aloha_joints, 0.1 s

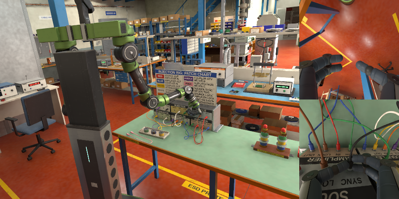R joints 36 15 80 -27 -72 -109, 502 -554 123, 20 7 -98, 16 98 10, 4, tips 0 -8 126, 12 13 130, -12 13 131. L joints 2 -18 116 -43 -99 -68, 371 319 135, 25 11 -96, -42 91 0, 27, tips 0 23 129, 12 -21 131, -12 -21 131. Torso joints 816. Base. Camera -1069 -806 838, 88 35 -33, 34 -94 -9
[0.032, -0.313, 2.024, -0.749, -1.732, -1.183, 0.21, 0.000, 0.023, 0.129, 0.012, -0.021, 0.131, -0.012, -0.021, 0.131, 0.624, 0.261, 1.398, -0.479, -1.257, -1.899, 0.03, 0.000, -0.008, 0.126, 0.012, 0.013, 0.130, -0.012, 0.013, 0.131, 0.816, 0.000, 0.000, 0.000]

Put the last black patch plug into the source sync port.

[0.031, -0.311, 2.023, -0.749, -1.732, -1.182, 0.21, 0.000, 0.023, 0.130, 0.012, -0.021, 0.131, -0.012, -0.021, 0.131, 0.619, 0.282, 1.376, -0.481, -1.253, -1.890, 0.00, 0.000, 0.009, 0.112, 0.012, -0.004, 0.120, -0.012, -0.006, 0.119, 0.816, 0.000, 0.000, 0.000]
